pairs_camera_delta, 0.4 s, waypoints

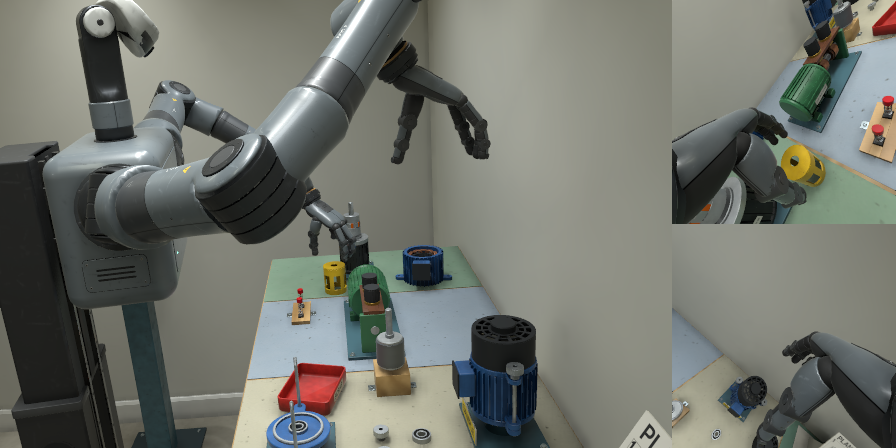R 151 -108 952, 7 95 30, 99 -11 13, 96, tips 17 -13 122, 29 106 123, 6 107 125, -18 107 121. L -14 74 1654, 8 95 30, -87 -8 48, 76, tips 17 0 123, 28 -93 125, 6 -93 124, -13 -40 67. Camera 668, -7 -95 -30

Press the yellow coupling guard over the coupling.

R: position x=+0 y=+0 z=+0 rotation rx=+0.0 ry=+0.0 rz=+0.0 | L: position x=+7 y=+38 z=+9 rotation rx=-0.6 ry=+0.1 rz=-0.1 grip=-15 thumb thumb_x=+0 thumb_y=-9 thumb_z=+0 index index_x=+0 index_y=+7 index_z=+0 middle middle_x=+0 middle_y=+7 middle_z=+0 ring ring_x=+0 ring_y=+0 ring_z=+0
